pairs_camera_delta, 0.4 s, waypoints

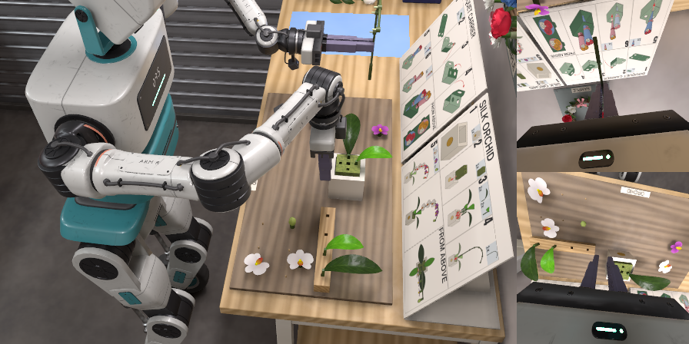R 150 -4 1327, 11 62 77, 14 -78 61, 20. L 279 -320 1500, 99 8 -14, 15 -74 65, 4. Base. Camera 1149, -6 -66 -75

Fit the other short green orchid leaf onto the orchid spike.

R: position x=-29 y=+89 z=-30 rotation rx=+0.9 ry=-2.1 rz=+1.2 | L: position x=+0 y=+0 z=+0 rotation rx=+0.0 ry=+0.0 rz=-0.1 grip=-4 | base forward=+0 left=+0 turn_left=+0.0
